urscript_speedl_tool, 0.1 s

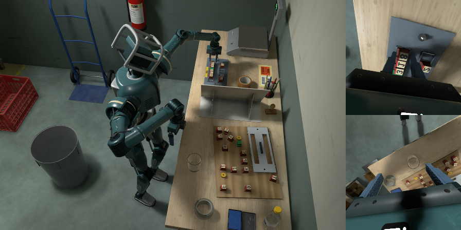R -12 1214 902, 0 100 0, 40 0 92, 110. L 276 1499 1831, 0 100 0, 99 0 -17, 36. Base. Camera 1560, -2 76 65, 100 3 0

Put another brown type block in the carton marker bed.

speedl(in_tool([0.000, 0.000, 0.000, 0.00, 0.00, 0.00]), a=5) # right
rq_move(0) # right
speedl(in_tool([-0.073, 0.024, -0.205, 0.00, 0.00, 0.00]), a=5) # left
rq_move(165) # left
set_base([0.000, 0.000, 0.00])
